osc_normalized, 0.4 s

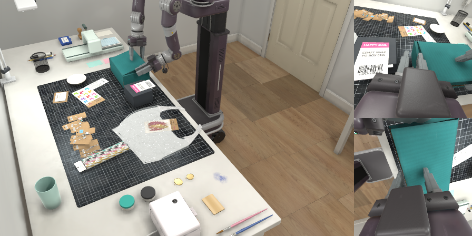R 421 91 115, 16 12 -98, 99 0 16, 54. L 464 219 101, 92 -16 -36, -17 -98 0, 23. Base. Camera 970 1636 1011, -36 -68 -64, -89 47 0

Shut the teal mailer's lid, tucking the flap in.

[-0.021, 0.010, -0.121, -0.170, 0.220, -0.012, -0.15, 0.000, 0.000, 0.000, 0.000, 0.000, 0.000, 0.50, 0.000, 0.000, 0.000]
